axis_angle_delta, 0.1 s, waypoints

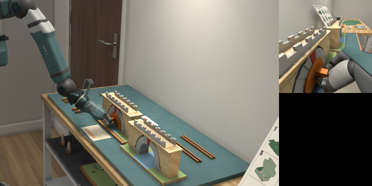R 459 583 48, -12 69 -71, 99 16 0, 1, tips 16 33 124, 17 55 126, 6 44 67. Base. Camera 1858 128 732, -87 35 -35, 35 93 7

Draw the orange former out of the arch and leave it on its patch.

position: 0.2 -1.2 0.1; rotation: -0.14 -0.09 0.99 0.4; gripper: 0.0; thumb: 0.3 3.2 -1.4; index: 0.6 -3.1 -1.8; middle: 0.0 0.0 -0.2
base: -0.1 0.0 -0.1
